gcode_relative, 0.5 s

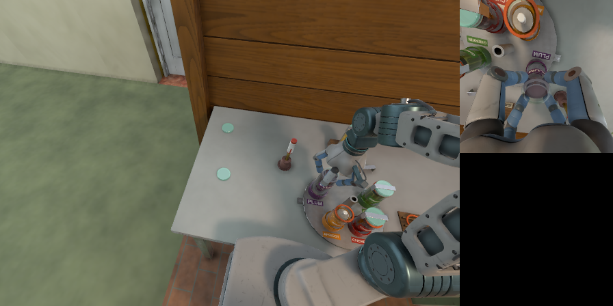R 414 -71 140, 1 0 -100, 51 86 0, 49, tips 0 -34 156, 34 0 157, 0 34 157, -34 0 157. Base. Camera 10 180 756, 56 13 -82, 23 -97 0

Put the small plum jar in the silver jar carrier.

G91 G1 X0.5 Y0.0 Z-25.5 A0.0 B0.0 C-0.2 S34.0
